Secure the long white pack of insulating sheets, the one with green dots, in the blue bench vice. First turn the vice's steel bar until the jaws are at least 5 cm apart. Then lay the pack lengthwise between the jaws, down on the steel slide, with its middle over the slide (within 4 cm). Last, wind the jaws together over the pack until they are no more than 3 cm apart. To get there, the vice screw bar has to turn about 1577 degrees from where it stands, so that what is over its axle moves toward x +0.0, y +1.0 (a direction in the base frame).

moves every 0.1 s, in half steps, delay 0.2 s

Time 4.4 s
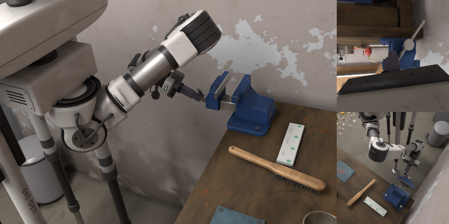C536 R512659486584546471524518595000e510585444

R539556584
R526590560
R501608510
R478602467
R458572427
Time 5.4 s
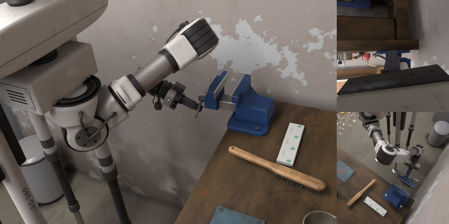C536 R511674487584545471523517596000e509593453

R530412557
R542442587
R547502598
R540554589
R524590558e496558560
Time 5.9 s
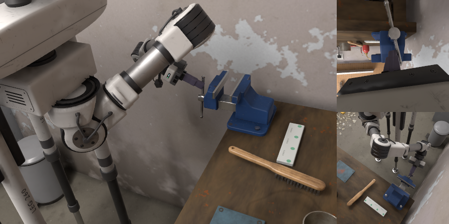C536 R515655495583546469525519595000e506582447

R502608514
R480598471
R467580447
R474552456
R489522478
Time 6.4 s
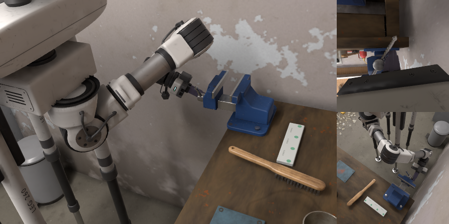C536 R518675501584544469525518595000e507595458

hold
hold
R483492465
R465480434502500500500
R459444421
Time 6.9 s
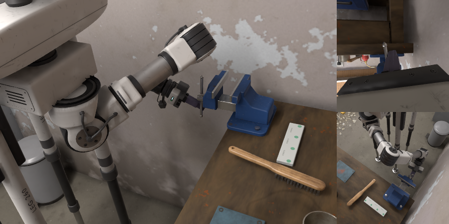C536 R515680496584545470525517595000e508598458

R465412434
R490394474
R513396522
R533416563
R544450589
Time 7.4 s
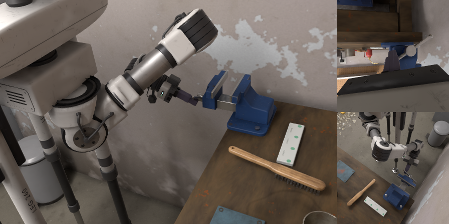C536 R508663486584547472523517596000e508585448

R545510595
R540556587
R521592551
R499610508
R475600460
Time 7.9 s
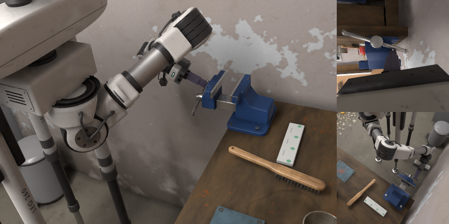C536 R519662505584545469526517595000e505586454

R458576427
R448530408
R449478404
R459430421
R478400452
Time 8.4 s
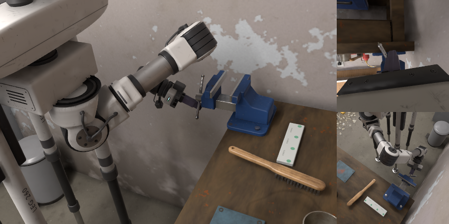C536 R511677493585545472523516596000e508597457

R507394507
R525406548
R541442581
R545490595
R540546587
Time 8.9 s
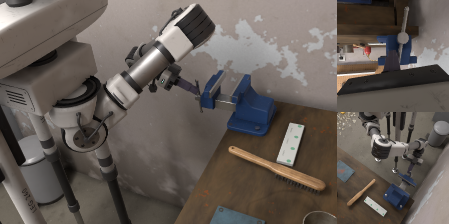C536 R510656492584546471524517596000e506582447

R531584567
R505606519
R483606475
R461580432
R448550408
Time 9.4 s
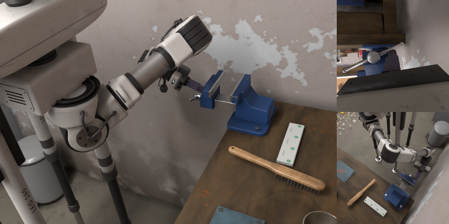C536 R516673504584544470526516595000e506596459

R449492404
R454450411
R471430435
R484434469
R480456499e486466498
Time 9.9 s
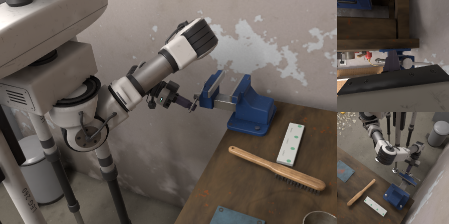C536 R506671487584546472523516596000e509594454

R466478513e476480525
R454494522e470490542
R456500522e469496544
R472500514e480496527
hold
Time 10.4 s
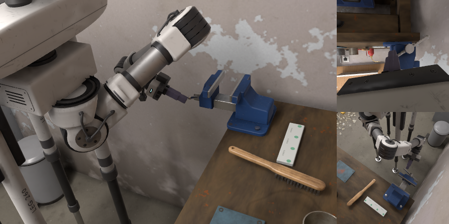C536 R498664488584546471524517596000e504586455

hold
hold
R492502489503502510540
R481502477505504519540
R473502464508508527540
R470500455510510532540
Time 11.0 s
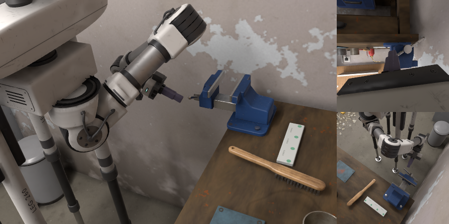C536 R495664489583548470525517595000e502585457

R473498450511514534540
R479496449512516532540
R488494446514520530527e538506404
R494490441516524529500e548532388
R509486437518532527500e543534371
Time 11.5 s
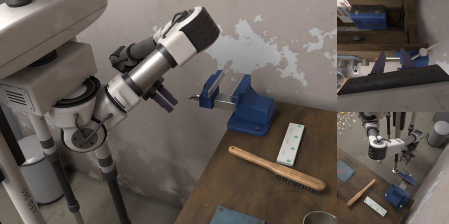C536 R488664477564570469530515594049e509582440

R523482437519536523500e524520360
R538476435520542515500e505508353
R552472435519548509500
R568470435520554505500
R578470436518556499500
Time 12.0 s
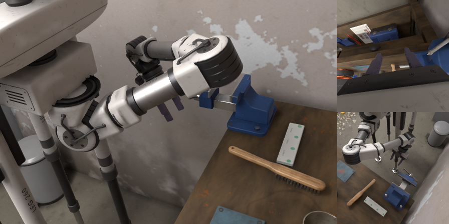C536 R491659461538587469553507584062e517587406

R585472439517558494500
R589474444517558492500
R592478447515558492500
R594482449515558492500e470512439
R598488451515556492500e477516450
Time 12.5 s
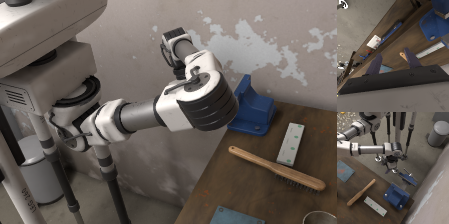C536 R513651443522593470590493543062e506589370

R598494453517556492500e481518461
R597502455517554494500
R597510459518552499500
R596520461522548501500e493520479
R594530463524542503500
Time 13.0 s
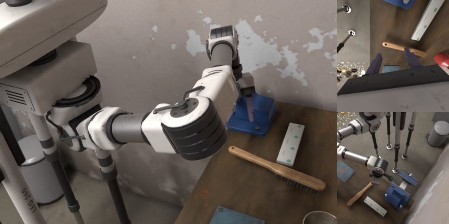C536 R536649432513596474599486497062e502593361

R590538466525536506500
R581546473525528508500
R561542480521518507500
R540530490516510504500
R521516497508504501500
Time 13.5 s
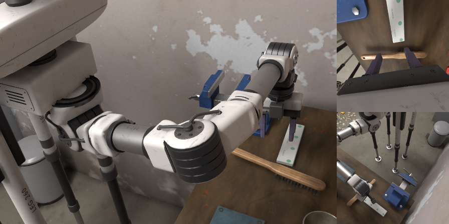C536 R559657422502600493591496459062e502602357

hold
hold
hold
hold
hold
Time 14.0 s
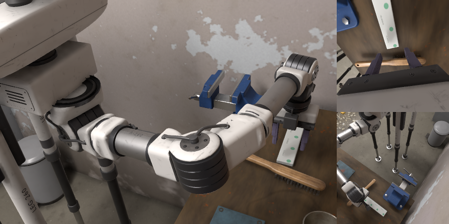C536 R565661421499600500589501454062e503607356

hold
R498526500
R498552500
R498568500
R500566500
R498552502
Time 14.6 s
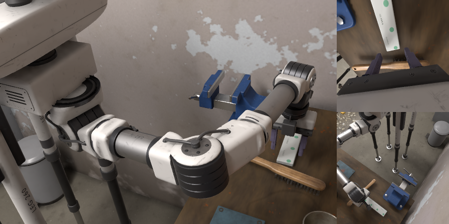C536 R565668421500600500589500454062e503609356

R500534502
R500518500
hold
hold
hold
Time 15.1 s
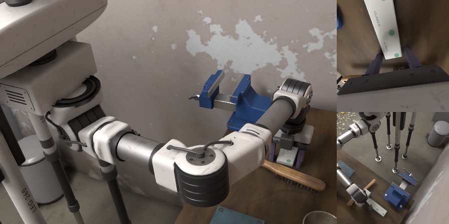C536 R565678421500600500589500454062e504615355

R500500500500500500497
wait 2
R500500500500500500497
hold
R500500500500500500497
hold
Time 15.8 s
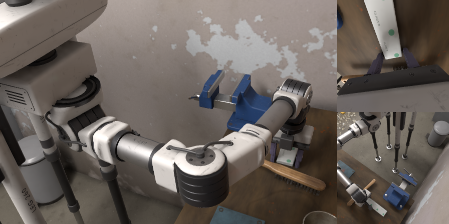C536 R565678421500600500589500454056e504615355

R500500500500500500497
hold
R500498500500500500497
hold
R500500500500500500497
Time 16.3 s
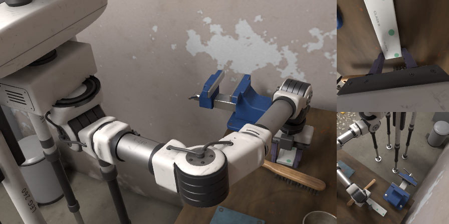C536 R565678421500600500589500454050e504615355

hold
R500500500500500500497
hold
R500500500500500498497
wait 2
R497482504500508500497
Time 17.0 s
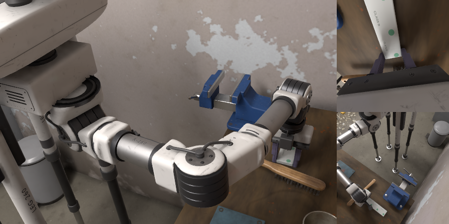C536 R565678421500600500589500454046e504615355

R494460511502514498500
R482436526505516497500
R470422540505516497500
R458416553507514495500
R451420562507510495500
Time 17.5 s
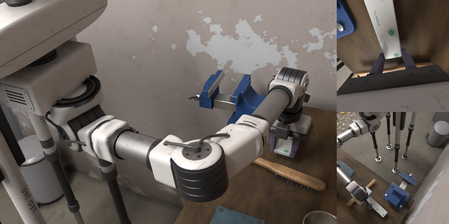C536 R562668424502600502584499446046e503611355

R446424567507504497500
R443428571506498499500
R439434572504496499500
R433444573502494500500
R427456574500490502500
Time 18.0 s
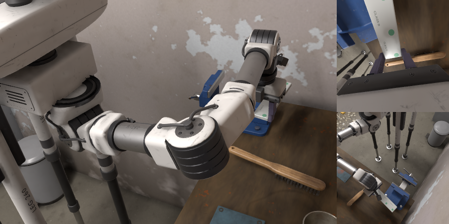C536 R549648441505600506582499442046e503600359

R423470574495486503500
R423488570493486505500
R430500563493488507500
R447508545493492505500
R466508527495494503500
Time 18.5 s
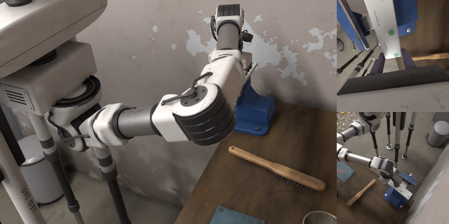C536 R530640460502600503587499451046e507591370

R482506514
hold
hold
R500500500
hold
hold
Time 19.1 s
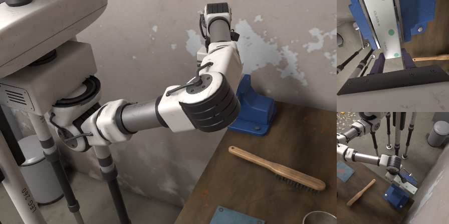C536 R523642465500600500589500454046e510590377

hold
R498522498
R497548493e507528493
R499564494
R500566498
R498558500
R498548500
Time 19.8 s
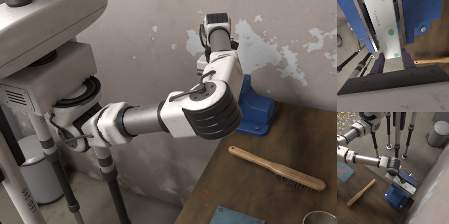C536 R523650465500600500589500454046e511594376

R500536500
R500526500500498500500
R500514500
hold
hold
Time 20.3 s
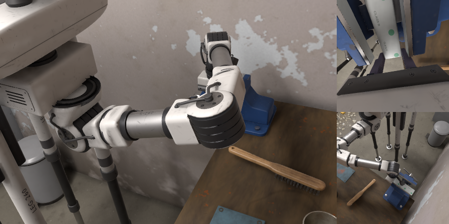C536 R523662464500600500589500454046e513599375

R500500500500500500516
hold
hold
hold
hold
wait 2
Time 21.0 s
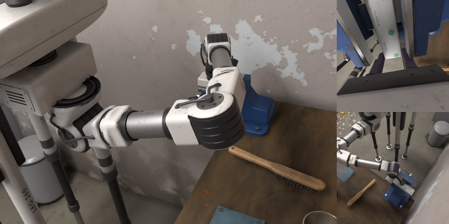C536 R523663464500600500589500454055e513599375

hold
R498494498
R497484493
R494474487
R492468485
R494472487
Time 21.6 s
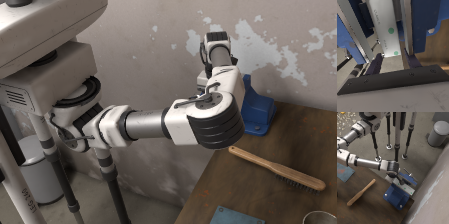C536 R522660464500600500589500454062e512599375

R497486493
hold
hold
R481490505497494493460
R460480512492486487460e503474523
R440466522489478478460e512482540
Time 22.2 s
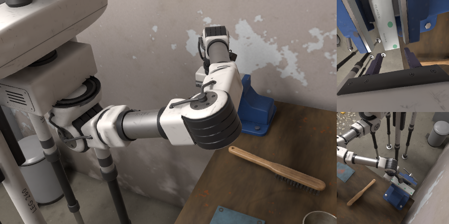C536 R521656461500600500589500454062e510596372

R431458529488476472500e514476557
R428454536488482468500e519476577
R431452545491488466460e511458594
R442458554493496465467e505450608
R455468562497502463500e503460620
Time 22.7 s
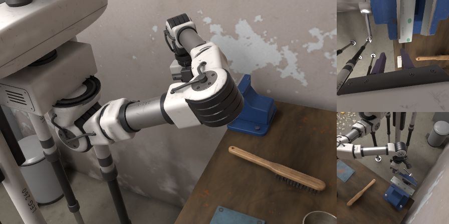C536 R507647467521597492593477470033e513590384

R468484570501510462500e496466627
R481502576505514462500e494482630
R495518578505518462500e491500632
R505530577507520465500e484506627
R516540575507518465500e475506618
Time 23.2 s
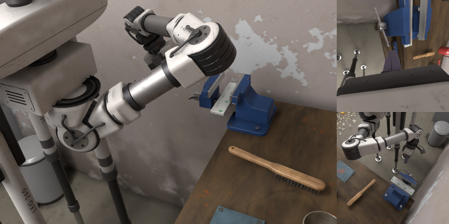C536 R496641484552585489579447468000e513580415

R523544568505516462500e472512611
R530546557501514462500
R536542546499510464500
R536532527495506465500
R537520509490502468500
